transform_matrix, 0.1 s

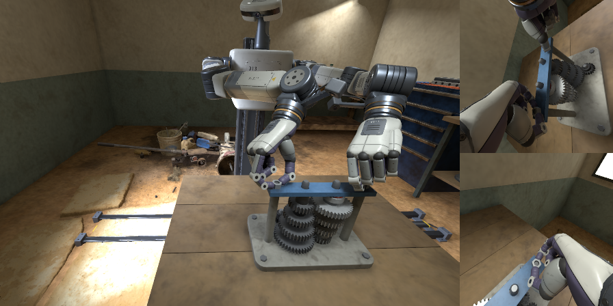R 801 -91 154, 38 15 -91, 37 -93 0, 5, tips 18 32 106, 18 60 108, 6 45 63, -10 42 56, -22 41 51. L 806 87 156, 25 19 -95, -62 79 -1, 5, tips 21 -32 107, 18 -59 107, 7 -45 62, -10 -43 56, -22 -42 51. Base. Camera 1124 -206 386, -90 6 -43, 5 100 3
right matrix: 0.848 0.373 0.375 0.801 0.342 -0.928 0.148 -0.091 0.403 0.003 -0.915 0.154; gripper: 0.005; thumb: 0.018 0.032 0.106; index: 0.018 0.060 0.108; middle: 0.006 0.045 0.063; ring: -0.010 0.042 0.056; little: -0.022 0.041 0.051
left matrix: -0.747 -0.616 0.249 0.806 -0.587 0.788 0.188 0.087 -0.312 -0.006 -0.950 0.156; gripper: 0.005; thumb: 0.021 -0.032 0.107; index: 0.018 -0.059 0.107; middle: 0.007 -0.045 0.062; ring: -0.010 -0.043 0.056; little: -0.022 -0.042 0.051
base: 0.000 0.000 0.000

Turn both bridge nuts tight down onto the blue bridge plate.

right matrix: 0.772 0.552 0.314 0.802 0.511 -0.834 0.208 -0.092 0.377 0.000 -0.926 0.155; thumb: 0.017 0.032 0.106; middle: 0.006 0.044 0.064; little: -0.021 0.041 0.051
left matrix: -0.643 -0.748 0.165 0.805 -0.728 0.664 0.170 0.087 -0.237 -0.011 -0.971 0.157; thumb: 0.022 -0.031 0.107; index: 0.018 -0.060 0.107; middle: 0.007 -0.045 0.063; ring: -0.011 -0.043 0.056
